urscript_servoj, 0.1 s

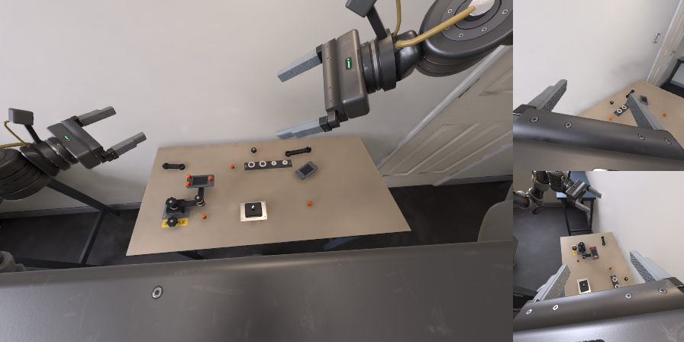R joints 104 45 -57 144 -61 6 -67, 386 -70 507, 28 77 -57, 94 -10 32, 110. L joints 6 47 30 139 -62 -4 -106, 472 311 398, 77 -62 -15, -64 -75 -17, 110. Torso joints 815. Head -3 57. Camera 120 -2 698, 54 -3 -84, -6 -100 0
servoj([1.8073, 0.7817, -0.9901, 2.5097, -1.0670, 0.1061, -1.1774]) # right
rq_move(0) # right
servoj([0.1012, 0.8126, 0.5184, 2.4291, -1.0899, -0.0748, -1.8462]) # left
rq_move(0) # left
set_torso([0.815])
set_head([-0.0589, 0.9977])

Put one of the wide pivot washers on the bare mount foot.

servoj([1.8311, 0.7890, -1.0214, 2.5088, -1.0430, 0.1044, -1.1771]) # right
servoj([0.1029, 0.8127, 0.5173, 2.4290, -1.0897, -0.0756, -1.8450]) # left
